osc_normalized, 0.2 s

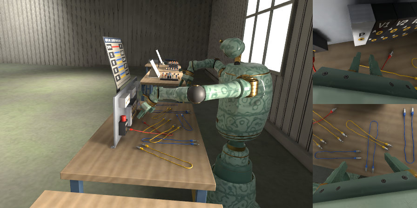R 387 -324 1068, 38 15 -91, 38 -93 1, 110. L 670 106 965, 54 -25 -81, -42 -91 0, 25. Base. Camera 494 1472 1429, 5 -96 -27, -100 -6 4

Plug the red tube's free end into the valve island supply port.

[0.000, 0.000, 0.000, 0.000, 0.000, 0.000, -1.00, -0.026, -0.295, -0.013, -0.007, -0.016, -0.206, 0.50, 0.000, 0.000, 0.000]
